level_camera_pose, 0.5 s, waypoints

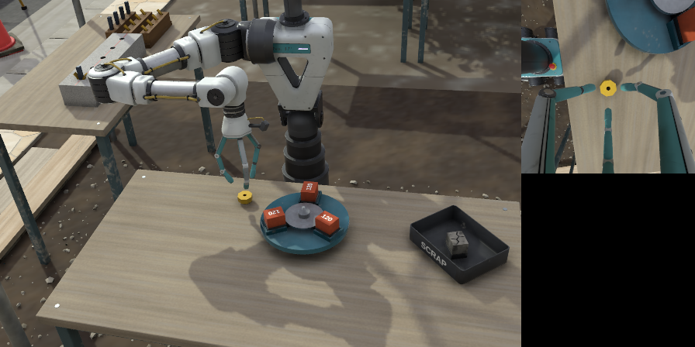R -146 1051 1418, 1 99 -15, -71 -10 -70, 57, tips 0 -35 199, 30 17 200, -30 18 200. Base. Camera 1125, -5 59 81, 100 9 0
R463763605501599485429490430057t500500500i500500500m500500500 B500500500

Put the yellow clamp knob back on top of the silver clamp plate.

R463776602500600500429500429054t500502501i497499500m503498500
